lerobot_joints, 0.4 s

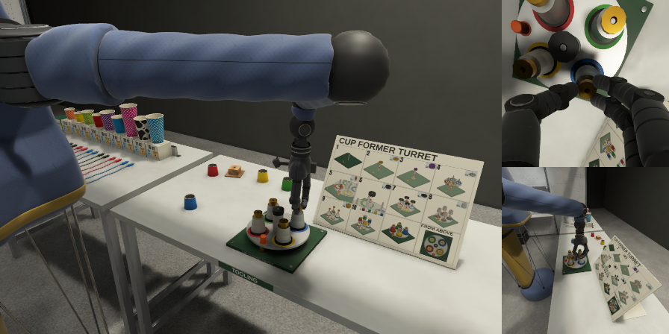R joints 92 64 -110 106 -73 -4 115, 664 -486 125, -2 0 -100, 96 27 -2, 17, tips 0 -21 176, 15 19 178, -15 18 178. Torso joints 838. Base. Camera -248 -944 710, 75 53 -40, 57 -82 -2
{"j1.pos": 91.9, "j2.pos": 64.5, "j3.pos": -109.9, "j4.pos": 105.8, "j5.pos": -73.1, "j6.pos": -3.9, "j7.pos": 114.8, "grip.pos": 11, "thumb_x.pos": 0.0, "thumb_y.pos": -20.7, "thumb_z.pos": 176.1, "index_x.pos": 15.2, "index_y.pos": 19.4, "index_z.pos": 177.6, "middle_x.pos": -15.2, "middle_y.pos": 18.3, "middle_z.pos": 177.7, "t1.pos": 837.6, "forward.pos": 0.0, "left.pos": 0.0, "turn_left.pos": 0.0}

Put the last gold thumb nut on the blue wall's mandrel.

{"j1.pos": 88.2, "j2.pos": 64.6, "j3.pos": -104.8, "j4.pos": 105.6, "j5.pos": -75.4, "j6.pos": -4.7, "j7.pos": 159.6, "grip.pos": 1, "thumb_x.pos": 0.0, "thumb_y.pos": -11.2, "thumb_z.pos": 173.4, "index_x.pos": 15.2, "index_y.pos": 12.4, "index_z.pos": 175.4, "middle_x.pos": -15.2, "middle_y.pos": 9.1, "middle_z.pos": 174.8, "t1.pos": 837.5, "forward.pos": 0.0, "left.pos": 0.0, "turn_left.pos": 0.0}
